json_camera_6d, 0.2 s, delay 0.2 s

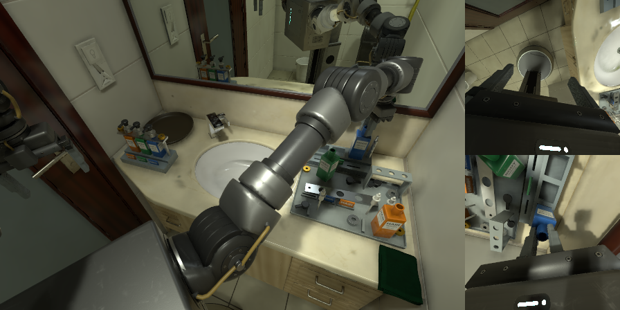R 468 -88 770, 9 70 71, -12 -70 71, 21. L -393 52 487, 9 70 71, 84 -44 33, 110. Base. Camera 690, -9 -70 -71
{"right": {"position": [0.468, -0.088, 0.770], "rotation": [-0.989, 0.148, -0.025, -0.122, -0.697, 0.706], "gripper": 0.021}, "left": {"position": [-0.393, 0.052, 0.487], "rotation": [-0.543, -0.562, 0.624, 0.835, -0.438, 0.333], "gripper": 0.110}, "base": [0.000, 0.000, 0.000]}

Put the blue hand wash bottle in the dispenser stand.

{"right": {"position": [0.468, -0.080, 0.777], "rotation": [-0.989, 0.149, -0.024, -0.122, -0.698, 0.706], "gripper": 0.017}, "left": {"position": [-0.393, 0.053, 0.487], "rotation": [-0.543, -0.562, 0.624, 0.835, -0.438, 0.332], "gripper": 0.110}, "base": [0.000, 0.000, 0.000]}
